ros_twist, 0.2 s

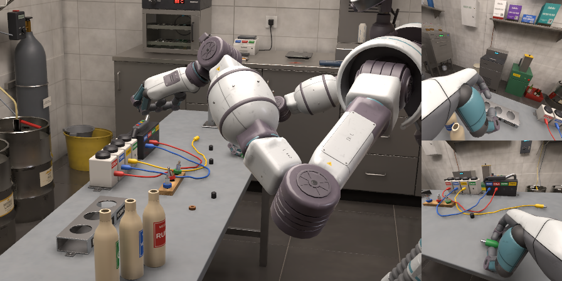R 715 -414 799, -13 54 -83, 97 24 0, 9, tips 25 36 133, 27 76 135, 9 54 93. L 601 416 1180, 47 -43 -77, -67 -74 1, 14, tips 24 -34 133, 26 -82 135, 9 -55 92. Base. Camera -270 1814 1586, 43 -86 -28, -89 -46 1

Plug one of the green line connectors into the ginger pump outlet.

right_twist: {linear: {x: 0.000, y: 0.000, z: 0.000}, angular: {x: 0.00, y: 0.00, z: 0.00}}
right_gripper: {position: 0.004}
right_thumb: {thumb_x: 0.000, thumb_y: 0.009, thumb_z: -0.001}
right_index: {index_x: 0.000, index_y: -0.015, index_z: 0.000}
right_middle: {middle_x: 0.000, middle_y: 0.000, middle_z: 0.000}
left_twist: {linear: {x: 0.000, y: 0.000, z: 0.000}, angular: {x: 0.00, y: 0.00, z: 0.00}}
left_gripper: {position: 0.014}
left_thumb: {thumb_x: 0.000, thumb_y: 0.000, thumb_z: 0.000}
left_index: {index_x: 0.000, index_y: 0.000, index_z: 0.000}
left_middle: {middle_x: 0.000, middle_y: 0.000, middle_z: 0.000}
cmd_vel: {linear: {x: 0.000, y: 0.000}, angular: {z: 0.00}}
